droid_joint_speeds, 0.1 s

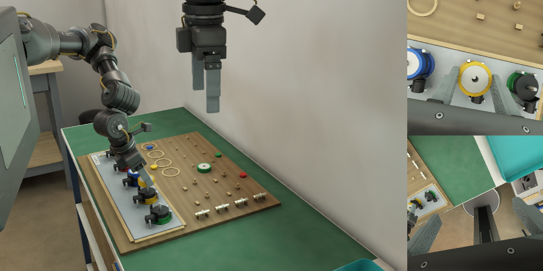R joints 151 -4 -135 103 -29 50 -160, 455 -30 1308, 0 0 -100, 0 -100 0, 110. L joints 70 63 -115 133 -52 -59 -19, 357 375 918, 40 10 -91, 25 -97 0, 48. Torso joints 873. Base. Camera 317 -689 1539, 18 89 -42, 98 -21 -1

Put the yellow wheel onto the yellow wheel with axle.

[0.01, -0.01, 0.01, 0.00, 0.00, 0.00, 0.02, 0.00, -0.05, 0.06, 0.02, 0.00, 0.10, -0.01, -0.14, 0.68, 0.000, 0.000, 0.000, 0.00]
